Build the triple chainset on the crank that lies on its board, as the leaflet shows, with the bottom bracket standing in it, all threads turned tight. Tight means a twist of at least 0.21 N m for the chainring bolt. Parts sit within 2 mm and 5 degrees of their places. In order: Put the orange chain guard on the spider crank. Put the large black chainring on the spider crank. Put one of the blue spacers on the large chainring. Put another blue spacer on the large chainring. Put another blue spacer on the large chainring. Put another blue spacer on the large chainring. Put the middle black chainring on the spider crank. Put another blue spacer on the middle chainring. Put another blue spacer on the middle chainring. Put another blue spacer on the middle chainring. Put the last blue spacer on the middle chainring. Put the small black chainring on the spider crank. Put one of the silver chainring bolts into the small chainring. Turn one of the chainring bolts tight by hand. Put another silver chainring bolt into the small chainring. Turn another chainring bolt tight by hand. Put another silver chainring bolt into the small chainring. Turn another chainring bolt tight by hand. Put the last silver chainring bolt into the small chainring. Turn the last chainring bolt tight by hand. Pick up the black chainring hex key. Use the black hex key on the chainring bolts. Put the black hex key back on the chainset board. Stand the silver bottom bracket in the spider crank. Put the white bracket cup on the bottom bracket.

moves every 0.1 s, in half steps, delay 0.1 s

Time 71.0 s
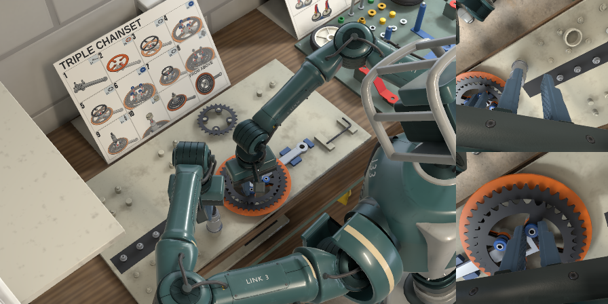C554 R503831454500600500409500458017e560750495 L475799419500600500400500507025e474738344

hold
hold
hold
R500500500
R500492500
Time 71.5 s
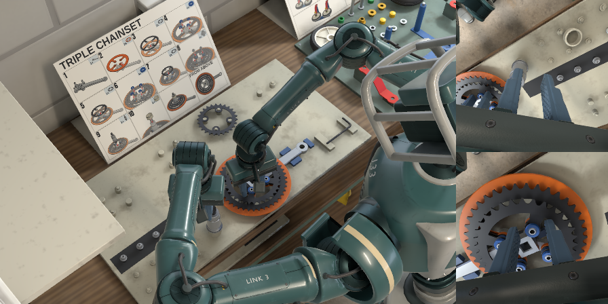C554 R503831454500600500409500458034e560750495 L475799419500600500400500507025e474738344

R498480501500496500500
R497468514500484500500
R492466530500470500500
R486480546500452500500
R483498556500440500500
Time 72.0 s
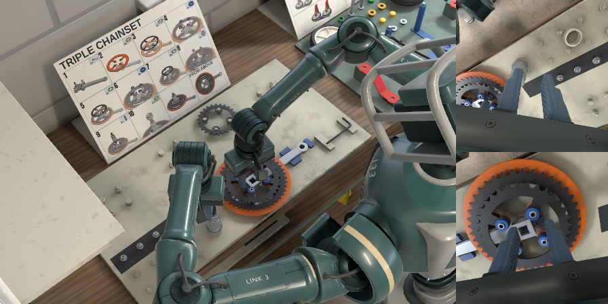C554 R501824460500600500421500439034e562748498 L475799419500600500400500507025e474738344

R483508563500436500500
R483510563500434500500
R483510560500434500500
R482508561500434500500
R483508563500434500500
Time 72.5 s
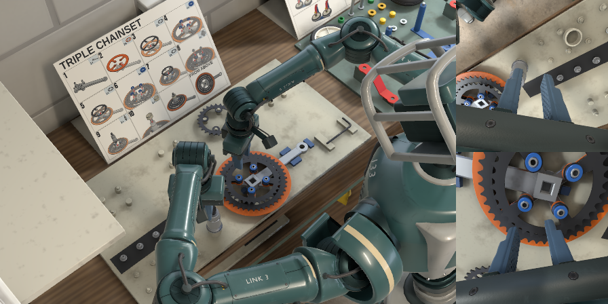C554 R497827475500600500464500407034e564752501 L475799419500600500400500507025e474738344

R483508563500434500500
R482510561500432500500
R482508561500432500500
R482508561500434500500
R482508561501434502500
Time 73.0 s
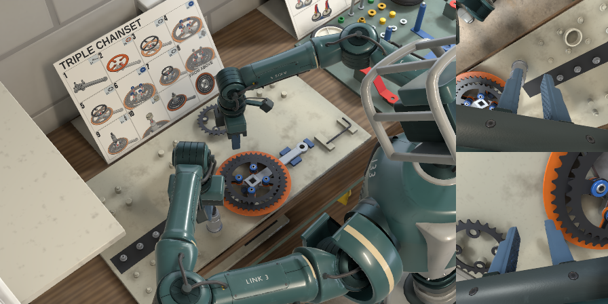C554 R492829492501600500526500403034e565758502 L475799419500600500400500507025e474738344

R483510556501438502500
R485508549500448500500
R491504528500468500500
hold
hold
